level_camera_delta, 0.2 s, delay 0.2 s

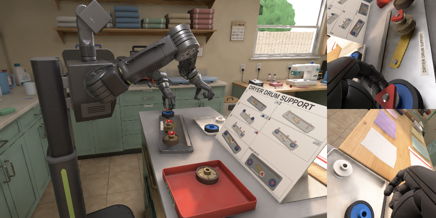R 210 276 963, 0 100 0, 100 0 -3, 26, tips 13 13 90, 13 66 91, 5 37 63, -8 34 55, -18 33 50. L 23 353 1092, 0 100 0, -59 0 81, 38, tips 12 -14 105, 20 -65 106, 5 -65 105, -8 -34 51, -18 -33 46. Base. Camera 434, 0 31 95, 100 1 0

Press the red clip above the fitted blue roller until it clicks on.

R500500500500500500499t500500500i500500500m500500500l500500500 L500491500500500500501t500501500i499499500m500500500r500500503l500500502 B500500500
